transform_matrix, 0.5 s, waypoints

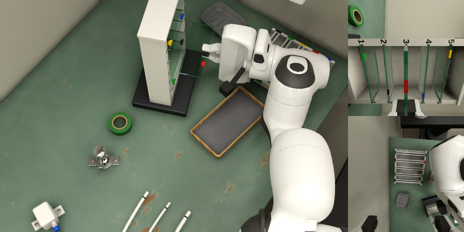R 440 -457 326, 0 0 -100, 0 100 0, 80. L 589 -266 187, 95 32 0, 0 0 100, 4. Camera 275 304 1170, 26 -35 -90, -84 -54 -4
right matrix: -1.000 0.000 0.000 0.440 0.000 1.000 0.000 -0.457 0.000 0.000 -1.000 0.326; gripper: 0.080
left matrix: -0.319 0.002 0.948 0.589 0.948 0.000 0.319 -0.266 0.001 1.000 -0.002 0.187; gripper: 0.004

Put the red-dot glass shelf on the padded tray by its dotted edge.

left matrix: -0.044 0.491 0.870 0.513 0.996 -0.043 0.075 -0.242 0.074 0.870 -0.487 0.151; gripper: 0.000
